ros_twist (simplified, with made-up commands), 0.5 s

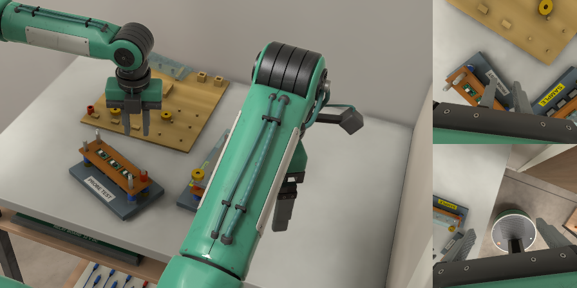R 578 12 301, 0 0 -100, 0 -100 0, 110. L 395 401 98, 0 -1 -100, 99 -15 0, 29. Base. Camera 384 -531 917, 14 72 -68, 99 -15 5

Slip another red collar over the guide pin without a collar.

right_twist: {linear: {x: 0.000, y: -0.001, z: 0.000}, angular: {x: 0.00, y: 0.00, z: 0.00}}
right_gripper: {position: 0.110}
left_twist: {linear: {x: -0.016, y: 0.265, z: -0.032}, angular: {x: 0.00, y: 0.00, z: 0.00}}
left_gripper: {position: 0.029}
cmd_vel: {linear: {x: 0.000, y: 0.000}, angular: {z: 0.000}}
